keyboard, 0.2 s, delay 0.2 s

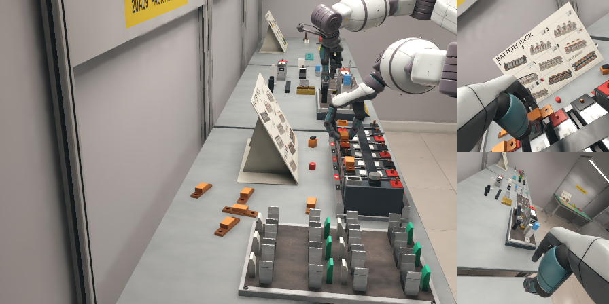R 384 433 1986, 0 100 0, 54 0 84, 25, tips 21 26 153, 22 89 154, 8 54 93. L 355 521 1546, -1 100 -1, 99 1 -15, 20, tips 22 -37 153, 33 -78 154, 9 -77 154. Base. Camera 660, 0 35 94, 100 0 0

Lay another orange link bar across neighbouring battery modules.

R> x1 L> d1 f1 x15
